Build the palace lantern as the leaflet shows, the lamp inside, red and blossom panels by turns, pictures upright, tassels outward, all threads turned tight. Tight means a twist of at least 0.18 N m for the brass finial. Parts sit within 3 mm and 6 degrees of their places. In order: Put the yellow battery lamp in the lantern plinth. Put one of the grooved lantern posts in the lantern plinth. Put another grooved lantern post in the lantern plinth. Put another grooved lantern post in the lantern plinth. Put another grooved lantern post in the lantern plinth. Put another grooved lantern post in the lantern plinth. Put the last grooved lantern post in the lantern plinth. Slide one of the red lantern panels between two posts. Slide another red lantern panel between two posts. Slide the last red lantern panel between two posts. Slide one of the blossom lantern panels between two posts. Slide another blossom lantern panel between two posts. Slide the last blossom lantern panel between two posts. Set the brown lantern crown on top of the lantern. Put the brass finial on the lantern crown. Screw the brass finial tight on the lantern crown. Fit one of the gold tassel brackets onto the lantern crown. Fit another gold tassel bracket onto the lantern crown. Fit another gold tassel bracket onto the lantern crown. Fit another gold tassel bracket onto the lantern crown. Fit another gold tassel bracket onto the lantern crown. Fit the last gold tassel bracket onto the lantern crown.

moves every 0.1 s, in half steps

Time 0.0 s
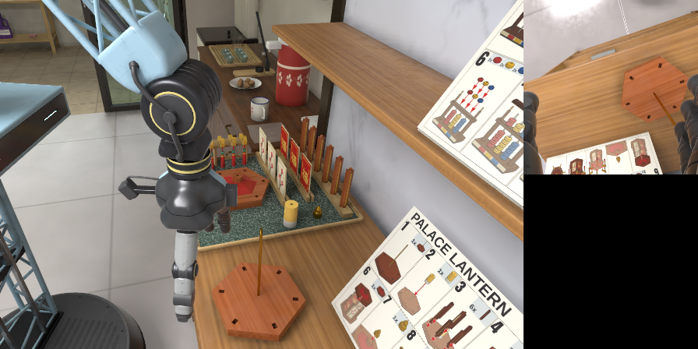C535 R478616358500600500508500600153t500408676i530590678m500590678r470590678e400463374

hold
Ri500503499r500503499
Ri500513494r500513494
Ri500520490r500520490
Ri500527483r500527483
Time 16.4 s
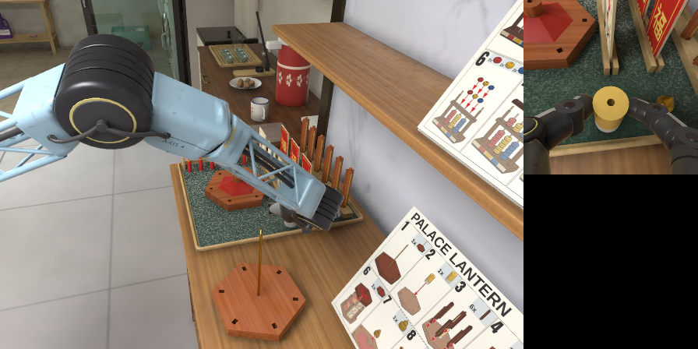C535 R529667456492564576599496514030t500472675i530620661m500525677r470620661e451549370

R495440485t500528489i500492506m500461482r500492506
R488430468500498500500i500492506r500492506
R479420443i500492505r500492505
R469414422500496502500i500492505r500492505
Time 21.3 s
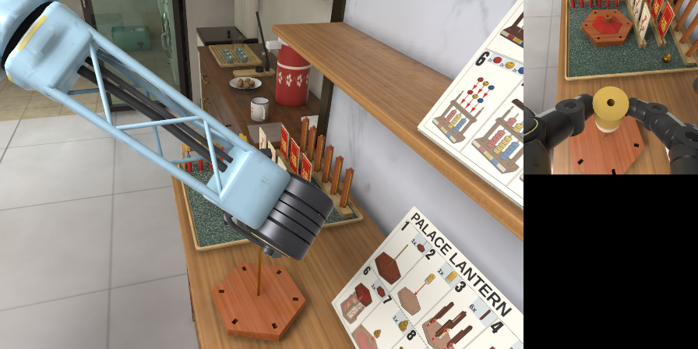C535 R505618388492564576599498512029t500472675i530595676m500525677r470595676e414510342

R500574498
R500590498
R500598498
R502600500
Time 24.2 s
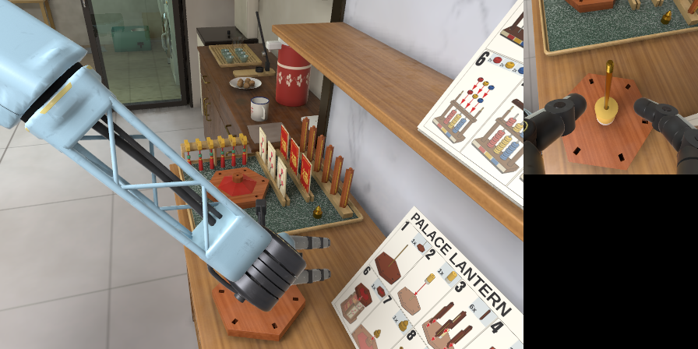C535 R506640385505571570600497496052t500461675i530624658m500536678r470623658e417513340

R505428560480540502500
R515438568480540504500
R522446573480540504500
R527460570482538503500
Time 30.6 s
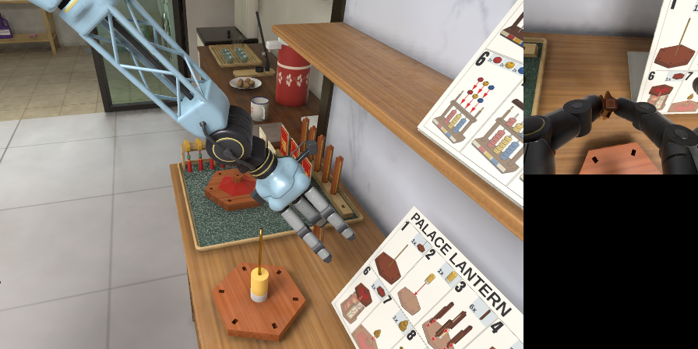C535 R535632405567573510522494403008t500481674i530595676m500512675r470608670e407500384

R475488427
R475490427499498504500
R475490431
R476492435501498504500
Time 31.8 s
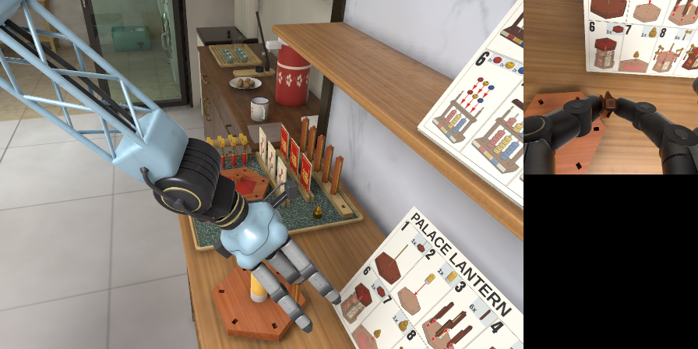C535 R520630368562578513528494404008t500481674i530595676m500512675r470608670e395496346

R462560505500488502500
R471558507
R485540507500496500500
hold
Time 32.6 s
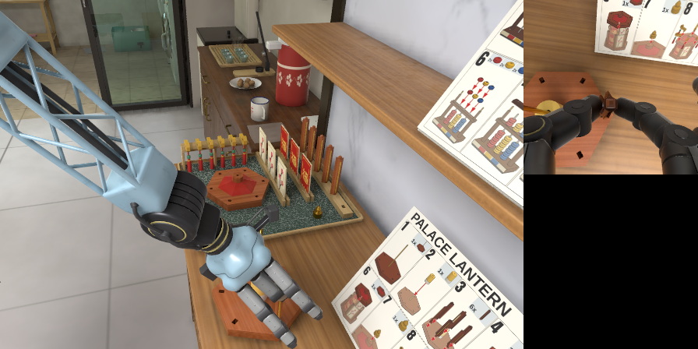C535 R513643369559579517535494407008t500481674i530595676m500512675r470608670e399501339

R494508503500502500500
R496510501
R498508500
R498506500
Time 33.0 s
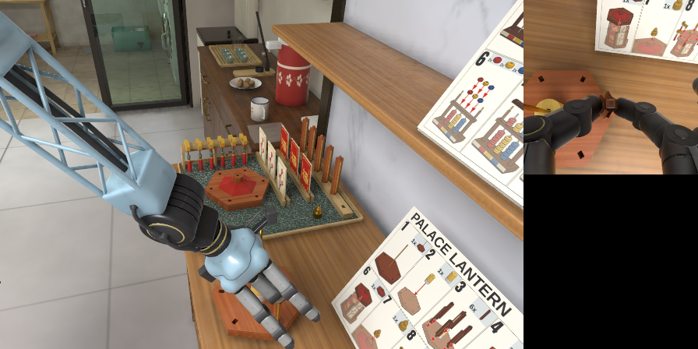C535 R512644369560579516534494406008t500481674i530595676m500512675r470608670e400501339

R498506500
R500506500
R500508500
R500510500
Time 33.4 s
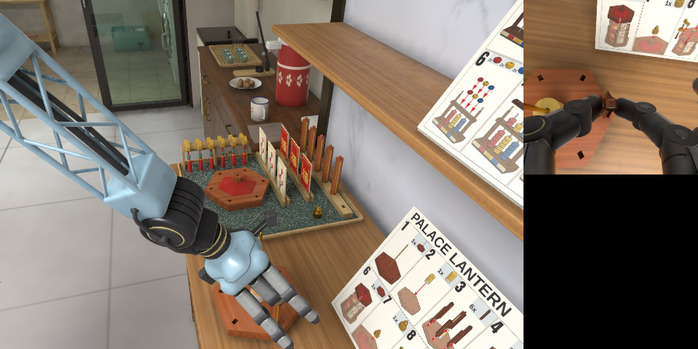C535 R512646369560579517534494406008t500481674i530595676m500512675r470608670e401502339

R500514500
R500518500
R500520500
hold
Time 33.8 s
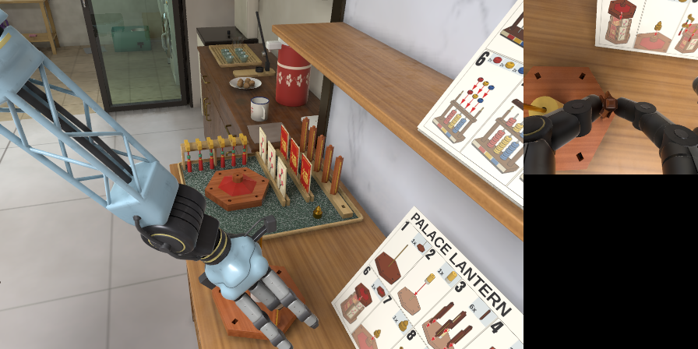C535 R512649369560579517534494406008t500481674i530595676m500512675r470608670e403504338

hold
Rt500518493m500474487r500499500
R500500500t500506498m500490496r500499500
Rt500499500m500499500r500501500
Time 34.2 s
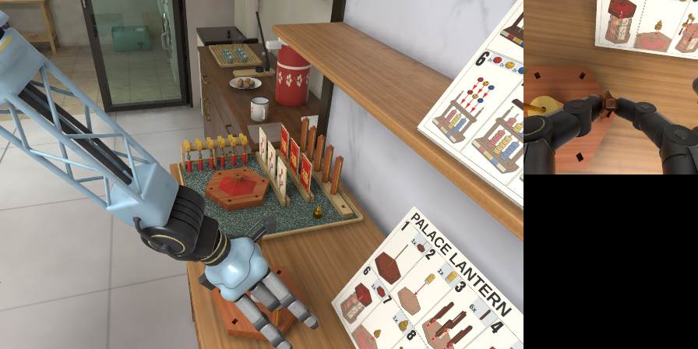C535 R512649369560579517534494406009t500481674i530595676m500512676r470607671e403504338

R500500500m500501500r500501500
hold
Rt500500499
R500496500t500497500m500502500
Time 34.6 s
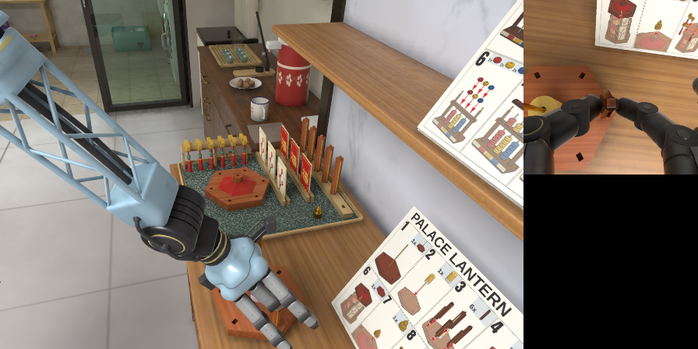C535 R512649369560579516534494406013t500479674i530595676m500515676r470608670e403504338

R500490500t500494500i500510495m500508500r500505496
R500474500t500492501i500517491m500511501r500511492
R500456500t500495501i500517490m500508501
R504432501498500502500t500498501i500516489m500504501r500508494
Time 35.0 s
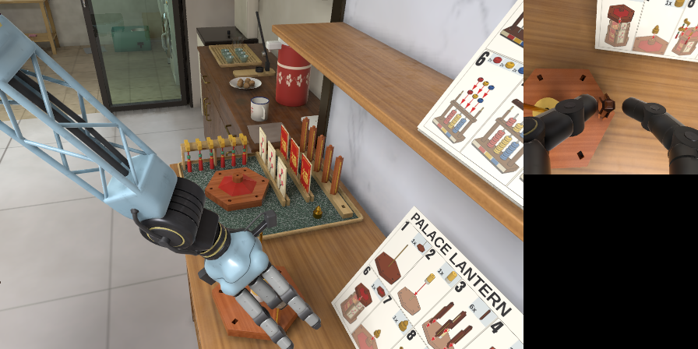C535 R512644369560579516534494406029t500472675i530610669m500524677r470615666e400501339

R511418504499498504500t500500501i500514490r500505496
R521420516498496509500i500510492m500501501r500505496
R531432525496494511500i500506495r500505495e487480551
R535450548496496511500r500505495e504488556
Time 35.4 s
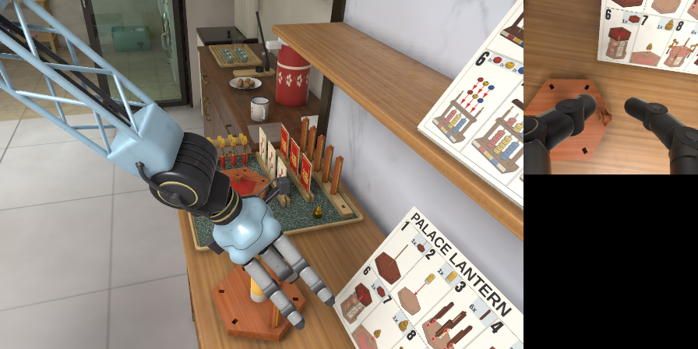C535 R516629372555582516537494407031t500472676i530623658m500526678r470620661e393495348

R534466563496502509500r500505496e516496556
R532476573495504507500r500505496e522500553
R531484580497506505500r500505496e525504548
R528490584498506502500e527508546
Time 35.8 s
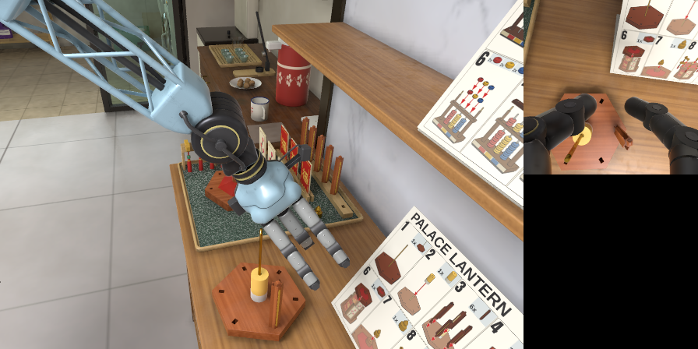C535 R523623386551585513535494407031t500472676i530625657m500526678r470624658e397495358

R526494589498506502500e527510550
R527496593
R525498593498504500500
R526500597498504500500
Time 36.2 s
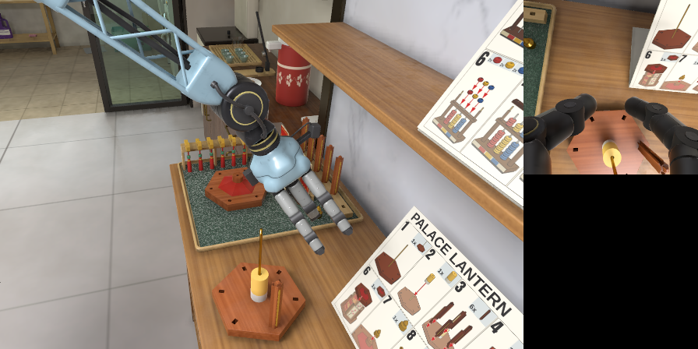C535 R528622405550586511532493406030t500472676i530625657m500526678r470625657e403497370

R525502605
R527504613500502500500
R528508621500502500500e535528571
R532510628500504498500e536534577
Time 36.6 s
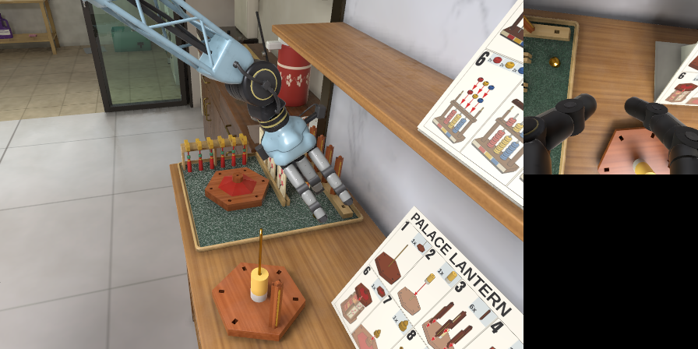C535 R534623428549586510531493405030t500472676i530625657m500526678r470625657e409502384

R536514630501504494500
R536518632502504491500
R538522627504502489500
R539526625505504485500
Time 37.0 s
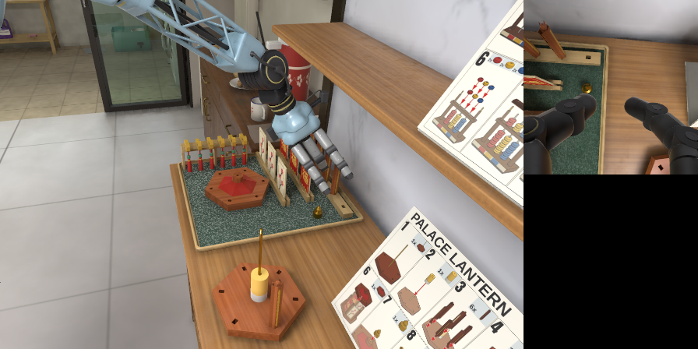C535 R542627456553584510528494404030t500472676i530625657m500526678r470625657e416510403

R541528623505504483500
R541532623505504481500e510558610
R543538602505504483500
R541542578505502485500
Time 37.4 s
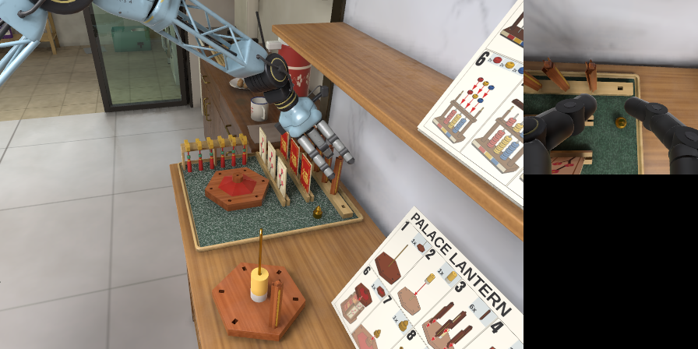C535 R550633480562578511524494403030t500472676i530625657m500526678r470625657e419523424

R537542546504502489500
R529538523
R517524505501500496500
R508508499
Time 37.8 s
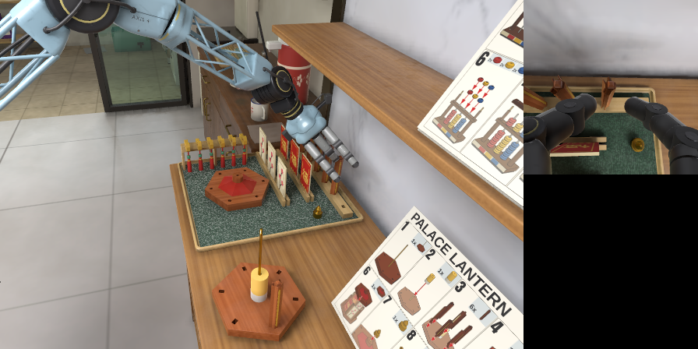C535 R556640487565575511523495403030t500472676i530625657m500526678r470625657e422531432

hold
R501500496
hold
hold
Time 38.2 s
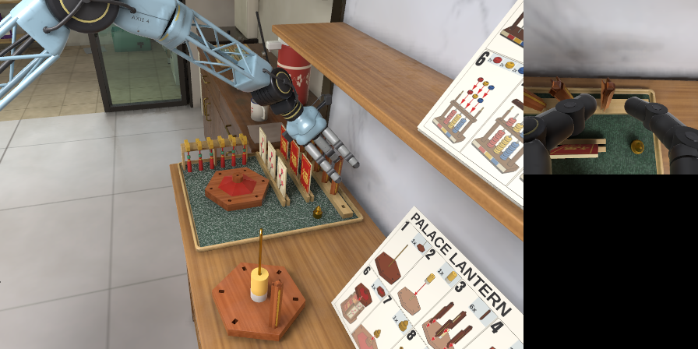C535 R557641487566574512523495403030t500472676i530625657m500526678r470625657e422531432

R502498498
hold
hold
hold
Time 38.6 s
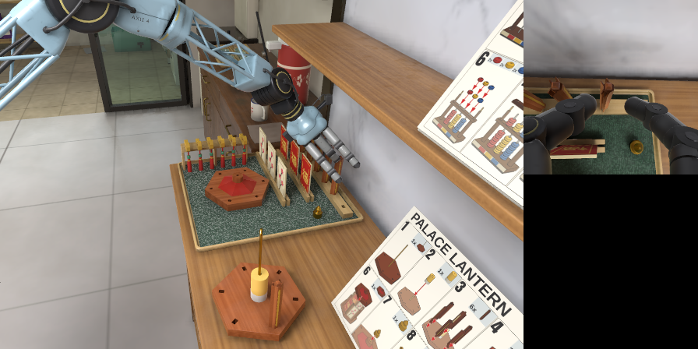C535 R557640487566574512523495403030t500472676i530625657m500526678r470625657e422531432

R511518502498500500500
R523536504
R529548505498502500500
R527538505
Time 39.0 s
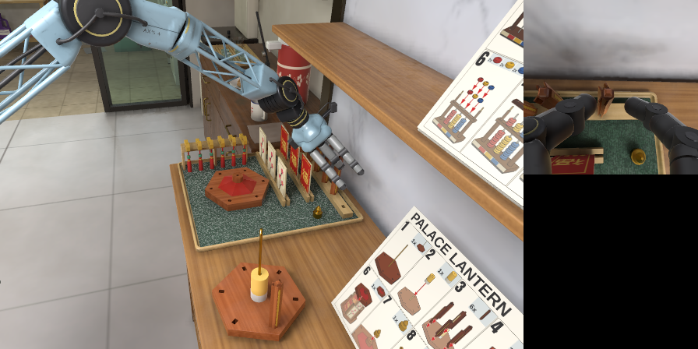C535 R561648487566575510523493403030t500472676i530625657m500526678r470625657e426537434

R515520505
hold
R500498500
hold
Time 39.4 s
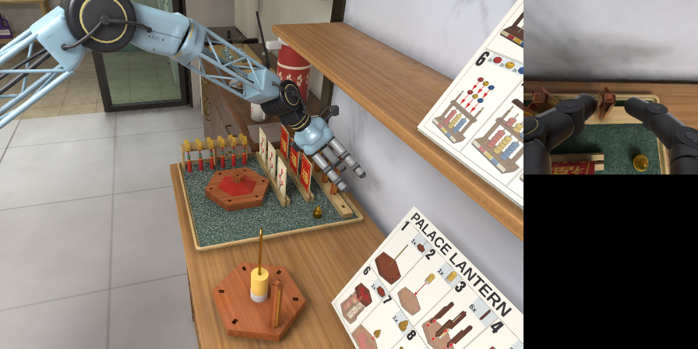C535 R563649488566574510523493403030t500472676i530625657m500526678r470625657e428541435

hold
hold
hold
R500500502
hold
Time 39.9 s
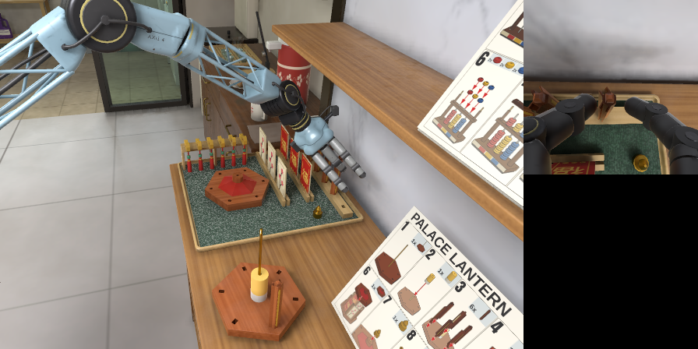C535 R563649488566574510523493403030t500472676i530625657m500526678r470625657e427541435

hold
hold
R502502500t500501500m500498500
R504506499t500505500m500495500
Rt500508500m500492500
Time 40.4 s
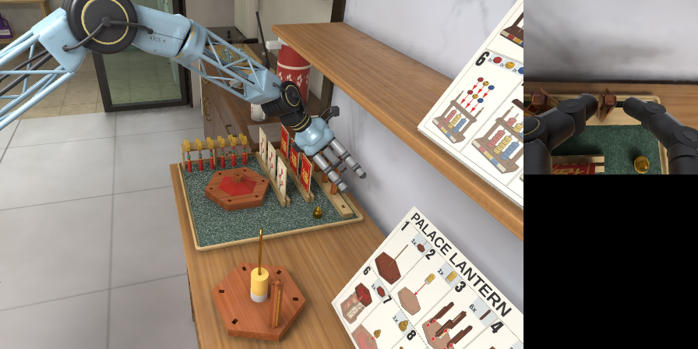C535 R563650488566574510523493403025t500475676i530625657m500523678r470625657e428541435

R500502500t500510500m500490500
Rt500503499i500499501m500495498r500499501
R500498500t500511496i500496504m500482493r500495504
R500482500t500506498i500499501m500490497r500498501
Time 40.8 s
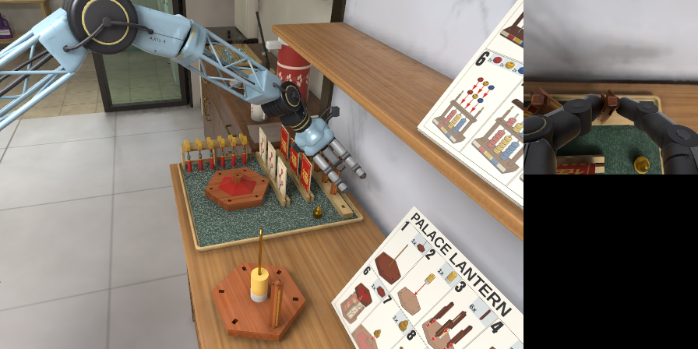C535 R563650488566574510523493403010t500481675i530623659m500514677r470622659e428541435

R500464498t500516494i500497503m500477490r500495504
R493458485500494500500t500525488i500495504m500465480r500492506
R486464468500486502500t500526487i500491507m500463478
R480468449500478502500i500492506r500492506
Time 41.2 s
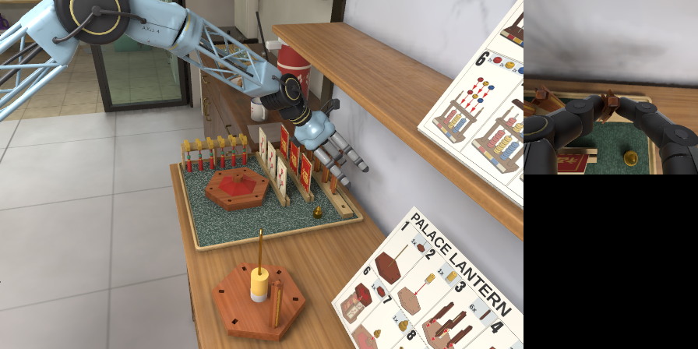C535 R562642484565574514529493404008t500483674i530616665m500514677r470614665e427535430

R476468437501472504500t500525488i500492506r500492505e508442397
R472472436499470504500i500492505m500463478r500492505e510448386
R477476439499470504500i500492505r500492505e513460384
R479478441499472504500i500494504r500492505e516470385
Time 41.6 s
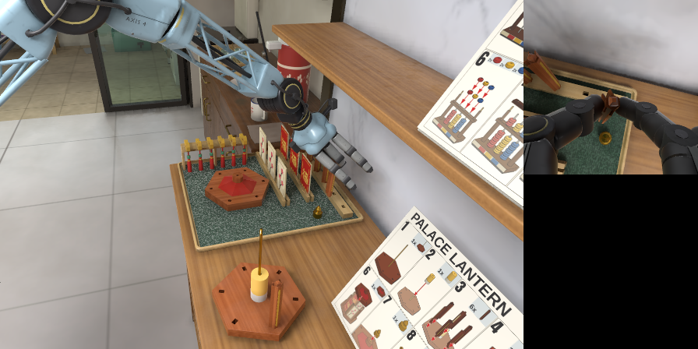C535 R556637471560576526547493412008t500483674i530606671m500514677r470605671e428524409

R481480442499474506500i500493504r500492504e516478385
R483480440499474506500i500495502r500492504e516486385
R485486438499474506500e516494385
R486488433497474507500i500497501m500463479r500496502e512500390
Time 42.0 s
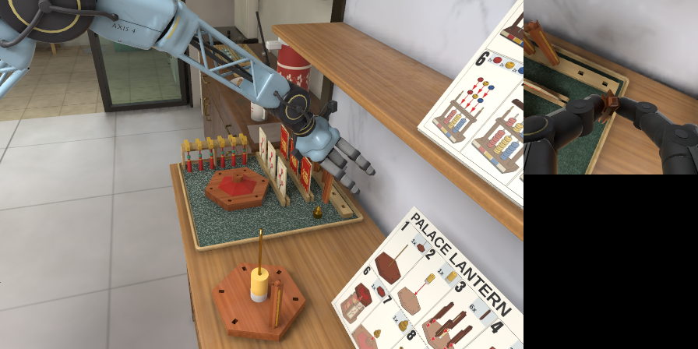C535 R553634459552578534562493422008t500483674i530600674m500514677r470596675e431520388

R488488433497472507500i500495502e511504396
R486490433497472507500e509506403
R483494420499468504500e504508400
R479498406499466504500e497508397
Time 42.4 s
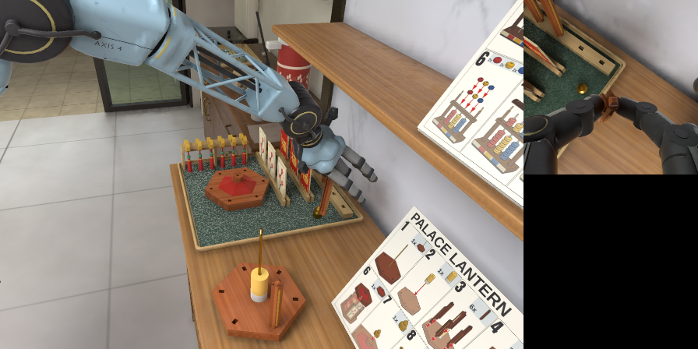C535 R550632446543581540575492435008t500483674i530596676m500514677r470595676e432521369

R477502394501464504500e494508399
R474508389502464502500e491508404
R469512386504466501500e486510411
R465516378504466501500e483508418
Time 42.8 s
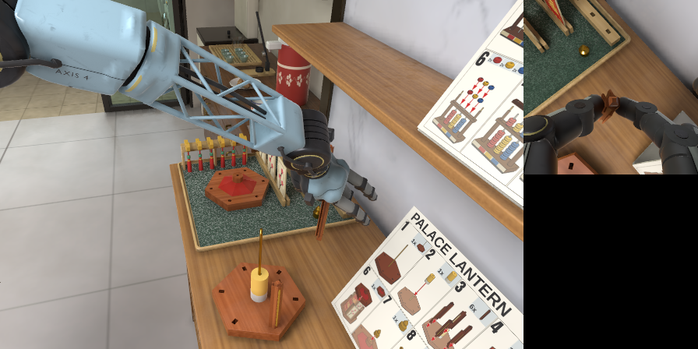C535 R543634421530581551590493457008t500483674i530595676m500514677r470595676e429521350

R461518375506466499500e483508430
R457520374510468498500e482510426
R451522377510470500500e480520412
R450520391510476500500
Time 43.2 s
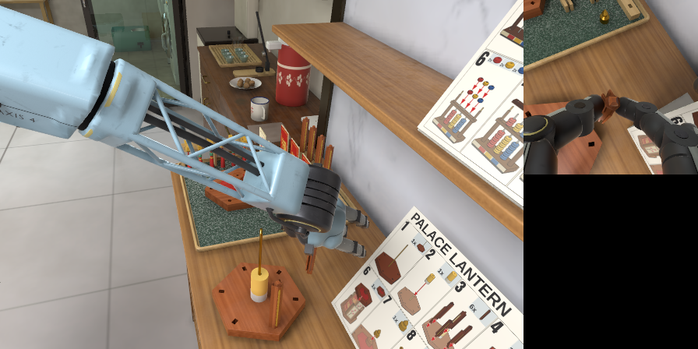C535 R533638396520577560597493477008t500483674i530595676m500514677r470595676e425523334

R449520412510482500500
R459520442
R474524468504496501500
R490518488
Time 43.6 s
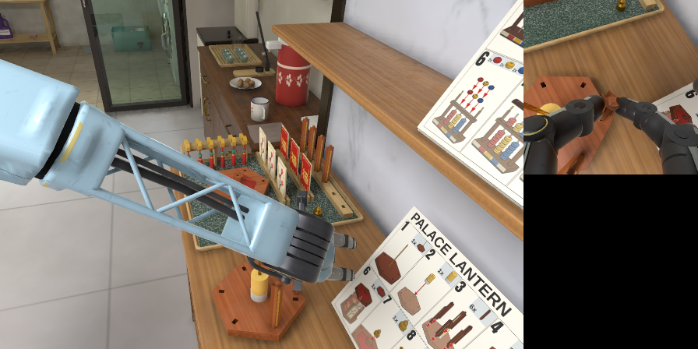C535 R526642385516574565598494483008t500483674i530595676m500514677r470595676e421526321

hold
hold
hold
R498500500
R498500500
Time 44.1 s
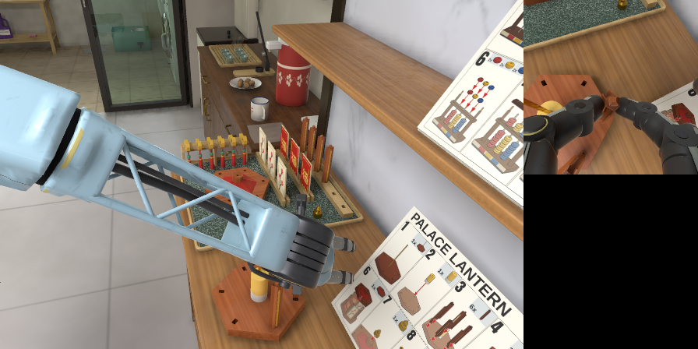C535 R526643385516574565598494483008t500483674i530595676m500514677r470595676e421527320

R499504504500502498500
R497508507497504496500
R497510505497504496500
R498508502
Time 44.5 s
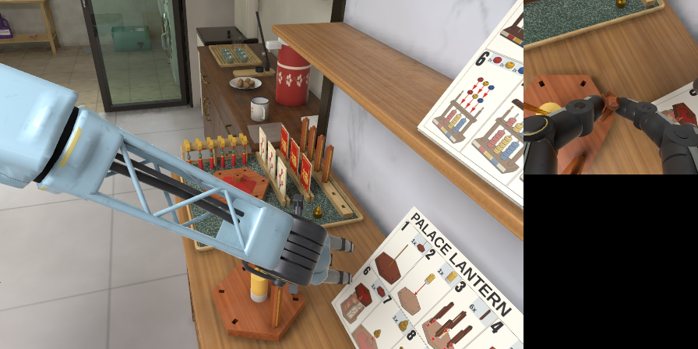C535 R526644386518575564598492481008t500483674i530595676m500514677r470595676e421526321

R500508500
R500506500
R500506500
R500506500
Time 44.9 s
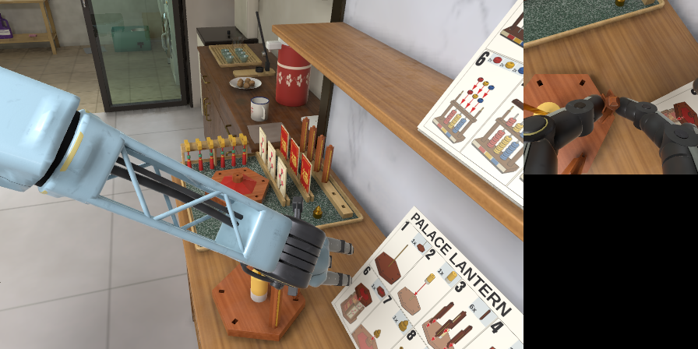C535 R526646386519575564598492481008t500483674i530595676m500514677r470595676e421527320

R500510500
R498514500
R498518500
R500520500
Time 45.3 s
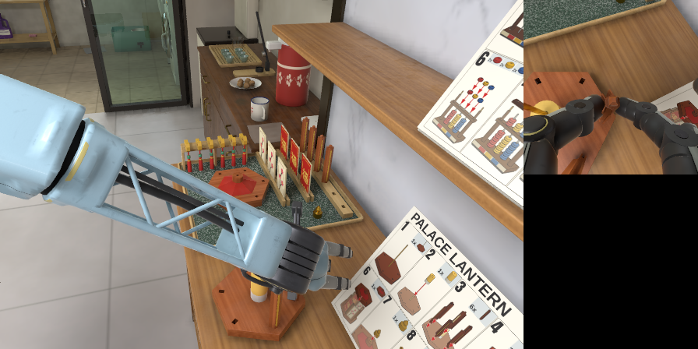C535 R526649386519575564598492481008t500483674i530595676m500514677r470595676e422529320

R500514500
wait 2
R500504500t500520491m500470484
R500502500t500508497m500488495
R500500500t500499500m500499500
Rm500501500
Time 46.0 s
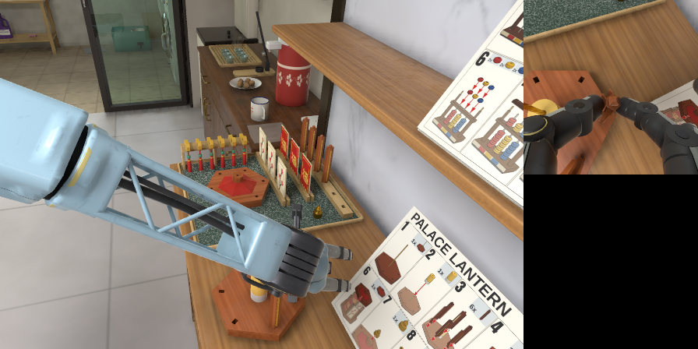C535 R526649385519575564598492481011t500481675i530595676m500516677r470595676e423529319

Rt500499500
hold
R498496502t500498500m500501500
R498490502t500493500i500508496m500507500r500509496
R500474500t500490500i500516491m500510500r500519490
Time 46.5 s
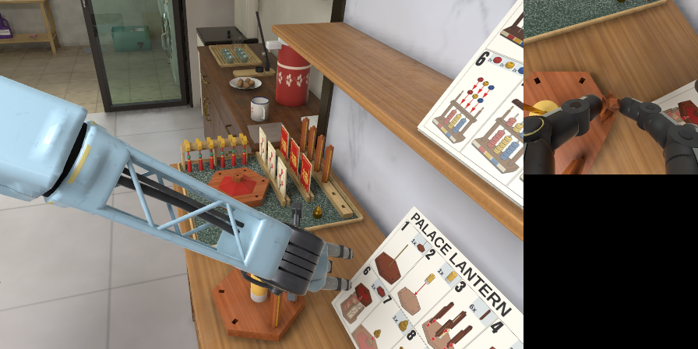C535 R526648386519575564598492481020t500477675i530599674m500520677r470600674e422529320

R502458500t500493501i500517490m500507501r500519489
R505438503t500497501i500516490r500514490
R510428510498502500500i500512492r500510492
R520434523496504501500i500510492r500509492
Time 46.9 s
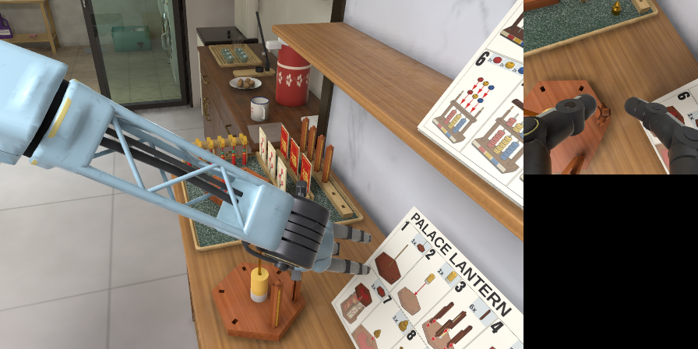C535 R527635387519575563598492480030t500472676i530619662m500526678r470619662e419522323

R529450537494508501500i500506495r500507494
R534462563490518502500
R532466586488530502500i500502498e500460587
R525472593487534504500e497460592
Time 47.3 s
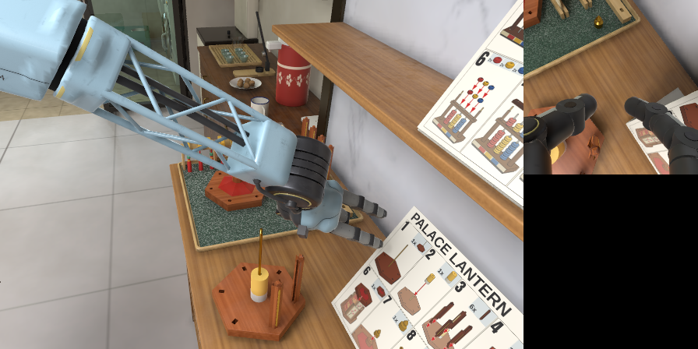C535 R534627401527580554594492466030t500472676i530624658m500526678r470624657e419515337

R521480582489532504500
R520484576489530504500e498472590
R517486580489530504500e499480584
R516488587489532504500e501484585
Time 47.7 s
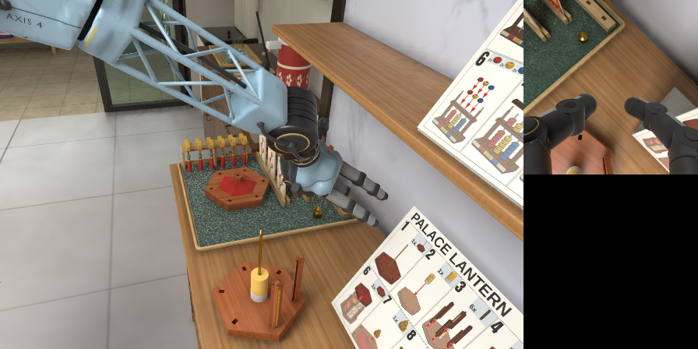C535 R538624417534585541584493447030t500472676i530624657m500526678r470624657e419510355

R515490591491534504500e504490589
R514492599492532501500e506494586
R514496599496532501500e507502584
R514502599498532500500e508506586
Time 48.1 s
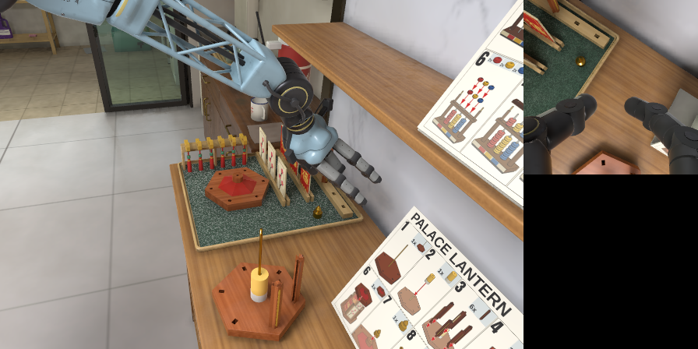C535 R541623436540587530570492429030t500472676i530624657m500526678r470624657e420509372

R509506594500528498500e504506589
R504508591501524496500
R504510587503522495500
R502514587503520493500
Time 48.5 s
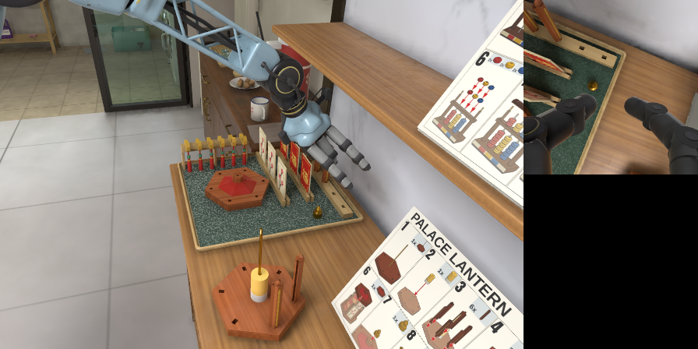C535 R543625455546586524556493418030t500472676i530624657m500526678r470624657e420511390

R499518586504518491500
R500520587504518491500
R501522593506520489500e489522594
R503524605506520487500e489530594
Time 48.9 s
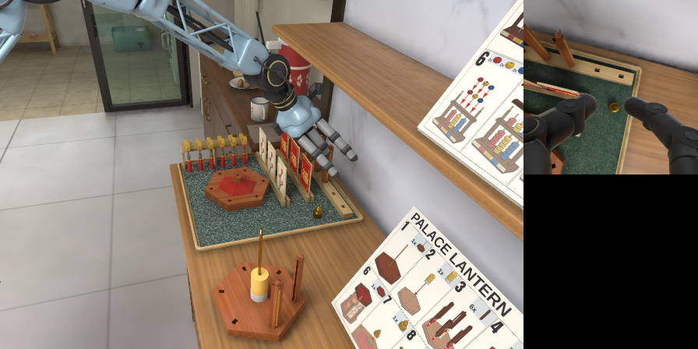C535 R543629474554581521544493410030t500472676i530624657m500526678r470624657e418514409

R503524605504520489500e491536597
R507520604504522489500e491542597
R512522597504522491500
R523528583503520493500
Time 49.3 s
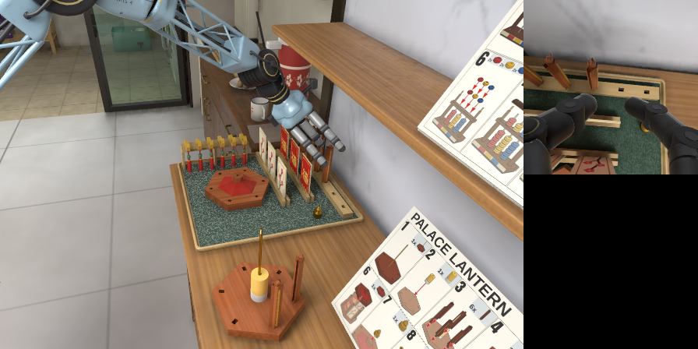C535 R545633495561577515530495405030t500472676i530624657m500526678r470624657e417523428

R533532567499516496500
R534538543499510496500
R527536524
R515522505
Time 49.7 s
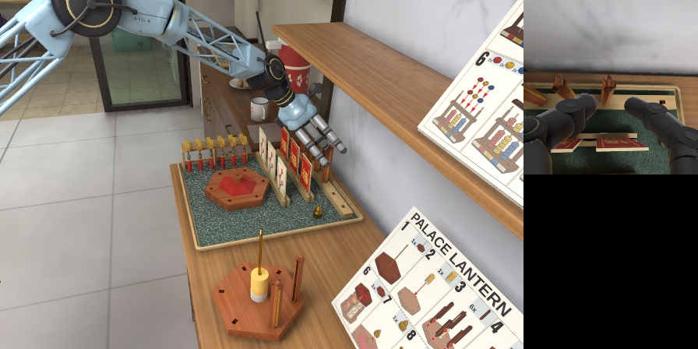C535 R551640503563577511524494403030t500472676i530624657m500526678r470624657e420535440

hold
hold
R500498498500500500500
R502500498
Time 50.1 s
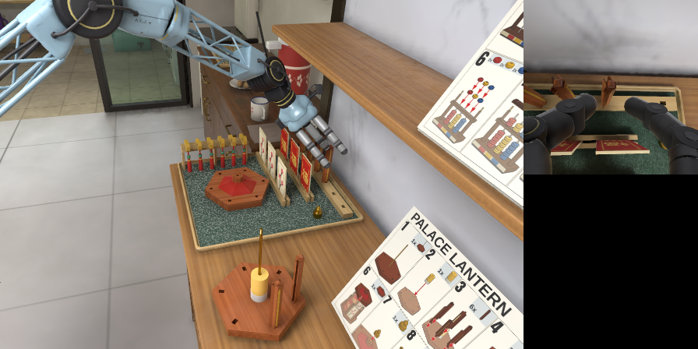C535 R552640503564576511524494403030t500472676i530624657m500526678r470624657e420536440

hold
hold
R502502500
R514518501
R527534503500502500500
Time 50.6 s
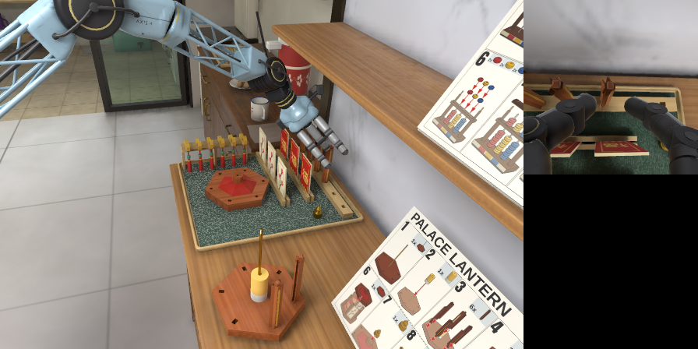C535 R553641503564576511524494403030t500472676i530624657m500526678r470624657e421538440

R531544504
R527540503
R517524503
hold
